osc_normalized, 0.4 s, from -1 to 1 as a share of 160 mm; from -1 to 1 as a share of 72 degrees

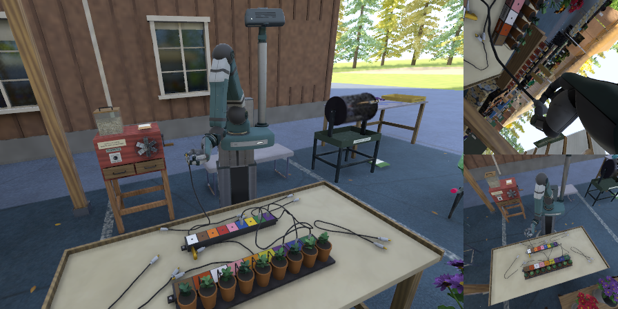R 482 -273 376, 41 -91 -7, 90 41 -15, 1, tips 18 34 106, 19 56 108, 6 46 62. Base. Camera 1317 -181 712, -93 10 -37, 13 99 -5

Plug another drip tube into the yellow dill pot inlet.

[-0.032, 0.050, 0.699, 0.000, 0.000, 0.000, 1.00, 0.000, 0.000, 0.000, 0.000, 0.000, 0.000, 0.000, 0.000, 0.000, 0.000, 0.000, 0.000]
